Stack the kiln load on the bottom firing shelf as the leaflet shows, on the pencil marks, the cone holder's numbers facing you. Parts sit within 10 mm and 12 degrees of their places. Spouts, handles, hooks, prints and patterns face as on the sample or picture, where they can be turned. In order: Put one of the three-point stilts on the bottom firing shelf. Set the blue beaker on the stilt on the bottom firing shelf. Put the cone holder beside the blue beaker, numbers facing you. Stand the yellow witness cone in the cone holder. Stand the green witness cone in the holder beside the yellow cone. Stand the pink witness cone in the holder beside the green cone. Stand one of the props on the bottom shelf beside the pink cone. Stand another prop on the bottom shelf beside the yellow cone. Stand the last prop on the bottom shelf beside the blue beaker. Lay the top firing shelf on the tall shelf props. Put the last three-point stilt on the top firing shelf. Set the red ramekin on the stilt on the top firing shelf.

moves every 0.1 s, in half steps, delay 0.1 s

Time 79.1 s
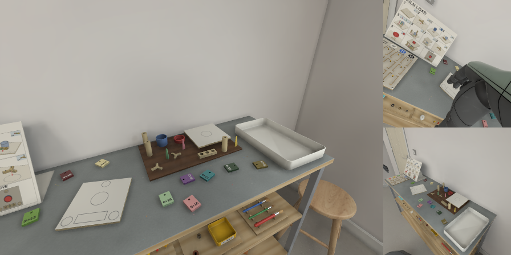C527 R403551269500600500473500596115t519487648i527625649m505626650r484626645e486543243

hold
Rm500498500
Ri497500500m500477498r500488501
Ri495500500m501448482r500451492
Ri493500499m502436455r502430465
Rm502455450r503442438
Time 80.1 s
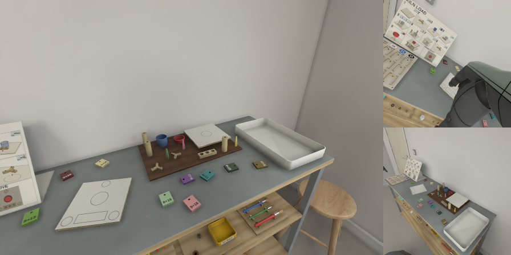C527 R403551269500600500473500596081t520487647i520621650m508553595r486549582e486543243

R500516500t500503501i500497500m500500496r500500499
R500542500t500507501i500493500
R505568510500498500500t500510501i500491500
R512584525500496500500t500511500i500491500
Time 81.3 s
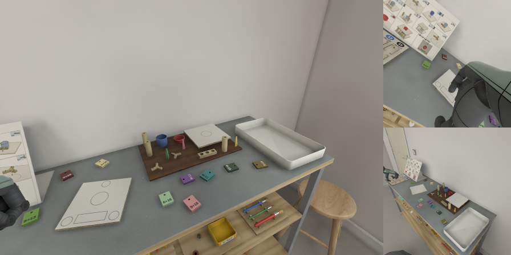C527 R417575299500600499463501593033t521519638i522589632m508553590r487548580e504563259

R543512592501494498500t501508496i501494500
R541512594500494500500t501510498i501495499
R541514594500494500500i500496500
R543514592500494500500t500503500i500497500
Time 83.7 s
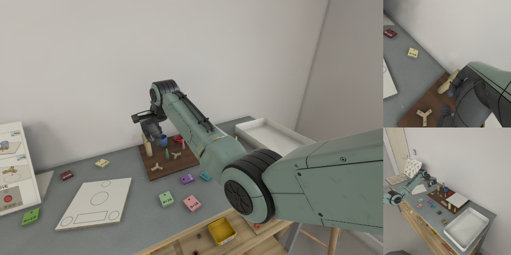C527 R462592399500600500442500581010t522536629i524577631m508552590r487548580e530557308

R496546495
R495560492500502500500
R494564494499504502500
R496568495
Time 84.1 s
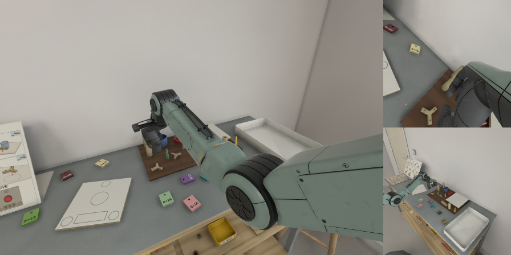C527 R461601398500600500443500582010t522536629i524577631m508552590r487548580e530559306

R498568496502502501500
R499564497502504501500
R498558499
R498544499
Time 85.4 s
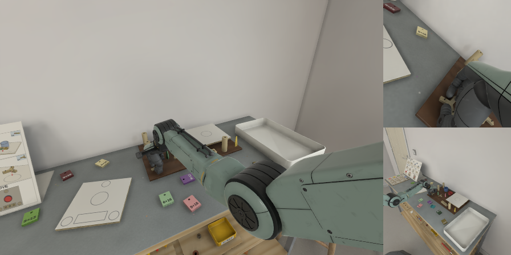C527 R460623397499600500445500584005t522539629i524574631m508552589r487548580e531561304

Rt500501500i501495500
Rt500502500i501495500
Rt500503500i500495500
Rt500504500i500495500
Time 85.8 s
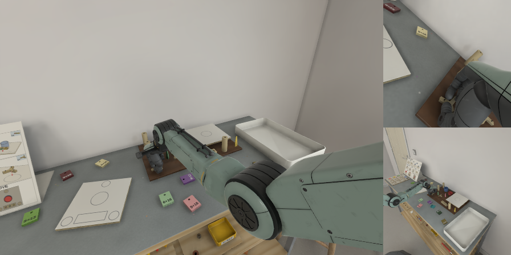C527 R460623397499600500445500584000t522541629i525568631m508552589r487548580e531561304

Rt500501499i500498499r500500499
Rt501503498i501497497m500500497r500500497
Rm500500496r500500496
Rt500505498i501495498m500500496r500500496
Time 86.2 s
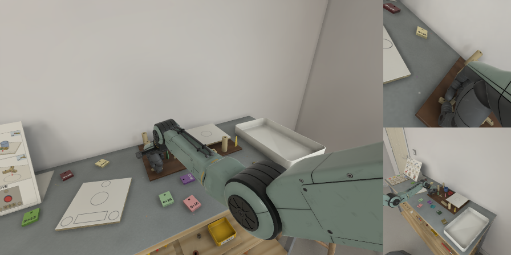C527 R460623397499600500445500584000t522542629i525566631m508552589r487548579e531561304

Rm500500496r500500497
Rm500500496r500500497
Rm500500496r500500497
R499486497m500500496r500501497
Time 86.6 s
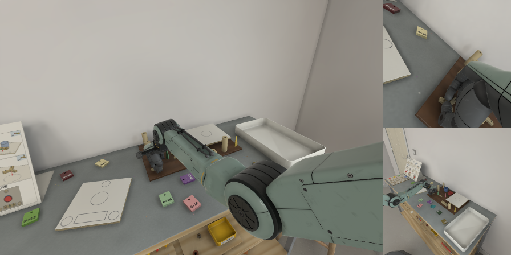C527 R460623397499600500445500584000t522542629i525566631m508552583r487548574e531561304

R494462494
R475450479m500501497r500501498
R446454455
R425468439r500501498
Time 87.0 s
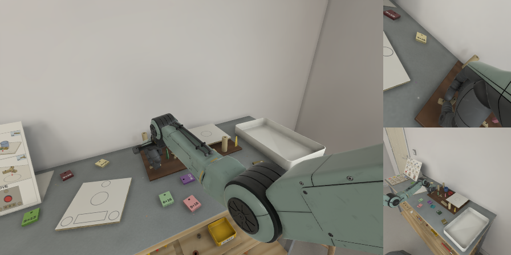C527 R458616395499600500445499584000t522542629i525566631m508553579r487550571e530562303

R417482434499502497500
R418490432
R419492433500502500500
R419492433
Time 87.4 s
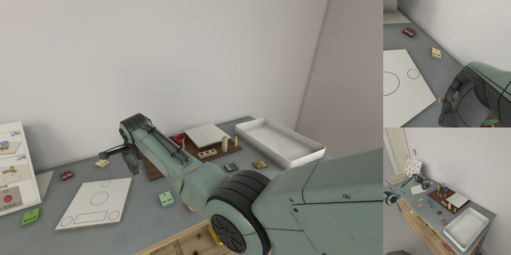C527 R441612380500600500446500584000t522542629i525566631m508553578r487550569e521560297

R418494432
R423500435
R430510442499502502500
R450522460
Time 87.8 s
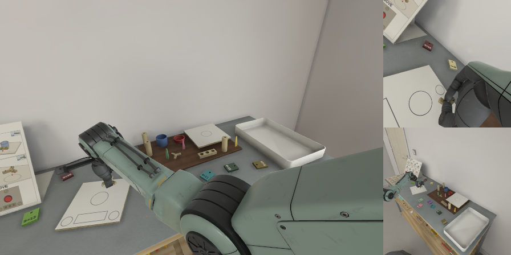C527 R423611366500600500447500585000t522542629i525566631m508553578r487550569e512557291

R476532482
R494528494500500500500
hold
R500500500
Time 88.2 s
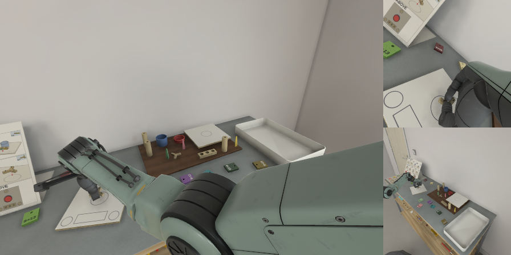C527 R416617360500600500448500585000t522542629i525566631m508553578r487550569e507554289

R500500500
hold
R502508501
R502524501
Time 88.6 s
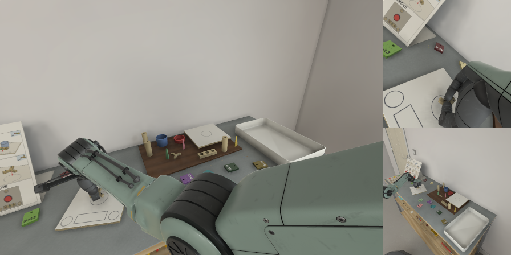C527 R416617360500600500448500585000t522542629i525566631m508553578r487550569e507554289

R500532500
R500526500
R500514500
hold
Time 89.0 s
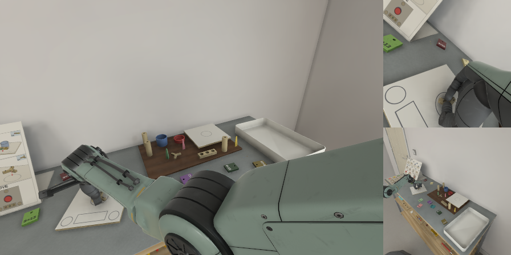C527 R416622360500600500448500585000t522542629i525566631m508553578r487550569e507553290

hold
hold
hold
Rt501502499i500498498
Rt501500500i500499500
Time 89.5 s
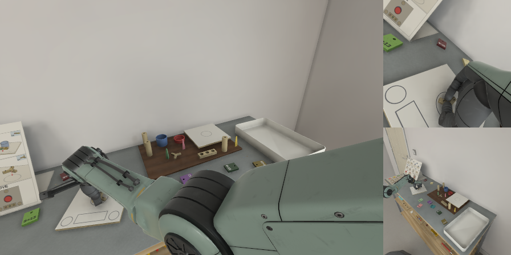C527 R416623360500600500448500585000t522542629i525566631m508553578r487550569e507553290

Rt500499500i500501500
hold
R500502500t500498500i500502500
Rt500498500i500502500
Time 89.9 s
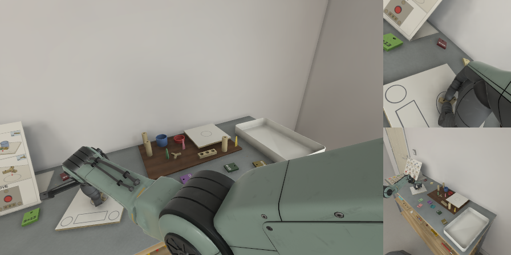C527 R416623360500600500448500585000t522541629i525567631m508553578r487550569e507553290

Rt500494500i500506500m500500501r500500501
Ri499508500m500499506r500499505
Rt500497500i499506499m500500507r500499507
Rt500501500m500500507r500499507
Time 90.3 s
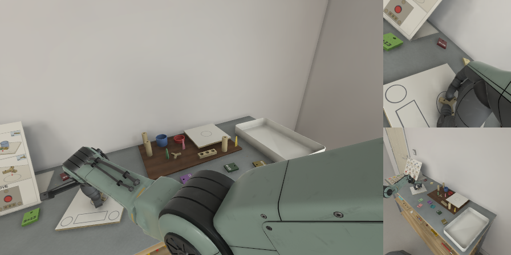C527 R416623360500600500448500585008t522536629i524574631m508553581r487550572e507553290

R500484500m500500506r500499505
R500458500r500499503
R500438500
R500432500m500500501r500500501
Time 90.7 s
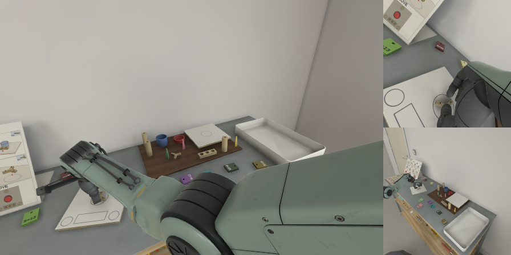C527 R416617360500600500448500585007t522537629i524575630m508553588r487548579e507554289

R501448498m500500501r500500501
R500476500
R500496500
hold
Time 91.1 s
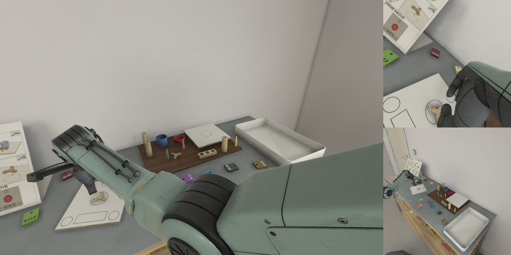C527 R416608360500600500448500585007t522537629i524575630m508552589r487548580e507554289

hold
R527494510500498500500
R555486519
R580482528500498500500
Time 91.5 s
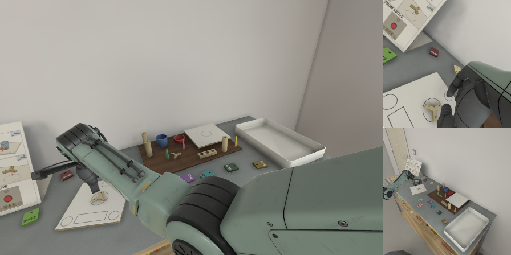C527 R420607361500600500447500585007t522537629i524575630m508552589r487548580e509555289

R592476531
R600476534500498500500
R598478533
R595478533498498499500
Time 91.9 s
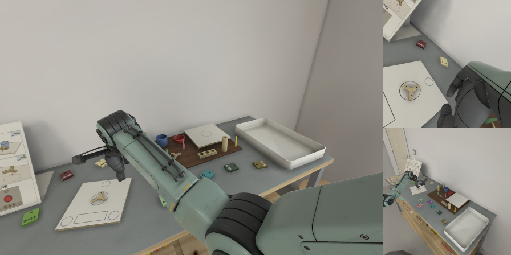C527 R440602368499600501446499584007t522537629i524575630m508552589r487548580e521565290

R591478533
R577482529498498499500
R558486521
R531492511
